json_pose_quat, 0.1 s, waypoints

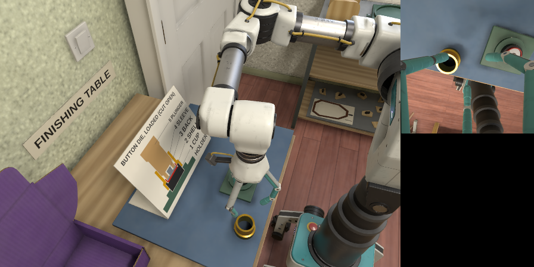R 326 205 91, 0 0 -100, -23 -97 0, 75, tips 0 -44 200, 37 22 200, -37 22 199. Camera 244 559 772, 31 -57 -76, -91 -42 -6
{"arm": {"position": [0.326, 0.205, 0.091], "rotation": [0.002, 0.993, -0.116, 0.000], "gripper": 0.075, "thumb": [0.000, -0.044, 0.200], "index": [0.037, 0.022, 0.200], "middle": [-0.037, 0.022, 0.199]}}

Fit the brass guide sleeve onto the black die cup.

{"arm": {"position": [0.309, 0.246, 0.080], "rotation": [-0.001, 0.993, -0.121, 0.001], "thumb": [0.000, -0.045, 0.200], "index": [0.038, 0.022, 0.200], "middle": [-0.038, 0.022, 0.199]}}
